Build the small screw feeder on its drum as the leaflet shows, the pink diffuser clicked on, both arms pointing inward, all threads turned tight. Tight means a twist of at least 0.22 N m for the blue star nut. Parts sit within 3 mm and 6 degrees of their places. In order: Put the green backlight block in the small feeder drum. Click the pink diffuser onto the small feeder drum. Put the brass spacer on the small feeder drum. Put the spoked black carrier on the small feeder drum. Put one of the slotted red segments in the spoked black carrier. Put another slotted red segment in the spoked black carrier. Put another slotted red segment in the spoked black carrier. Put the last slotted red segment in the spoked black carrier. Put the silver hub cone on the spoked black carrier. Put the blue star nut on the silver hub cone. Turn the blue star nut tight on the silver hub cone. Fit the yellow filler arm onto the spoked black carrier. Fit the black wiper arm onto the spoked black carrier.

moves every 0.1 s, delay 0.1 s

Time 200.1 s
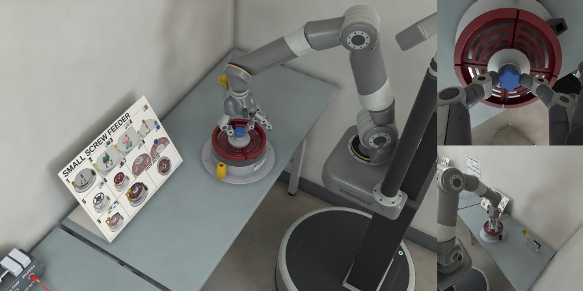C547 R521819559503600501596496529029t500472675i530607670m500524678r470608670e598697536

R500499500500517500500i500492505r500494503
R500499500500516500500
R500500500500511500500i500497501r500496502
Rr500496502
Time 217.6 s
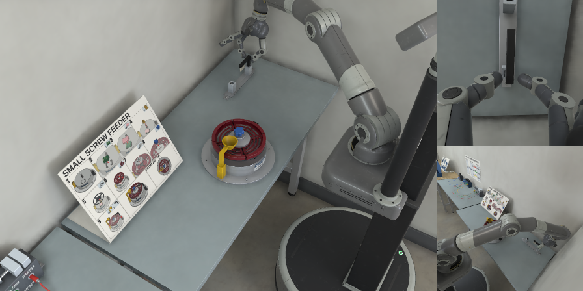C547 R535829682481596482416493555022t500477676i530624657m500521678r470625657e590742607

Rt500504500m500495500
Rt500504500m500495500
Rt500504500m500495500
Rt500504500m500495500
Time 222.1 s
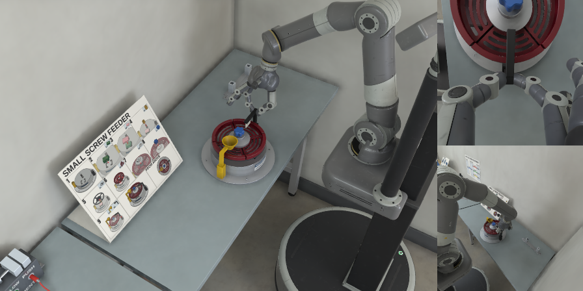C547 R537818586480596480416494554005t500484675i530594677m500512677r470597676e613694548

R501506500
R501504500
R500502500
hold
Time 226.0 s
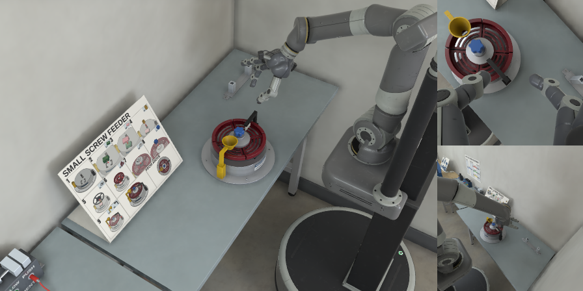C547 R537795586448585490476497597061t500457676i530625657m500541678r470625657e634691529

hold
hold
hold
hold
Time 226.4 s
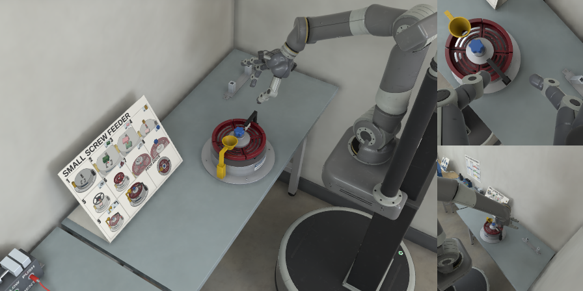C547 R537795586448585490476497597061t500457676i530625657m500541678r470625657e634691529

done
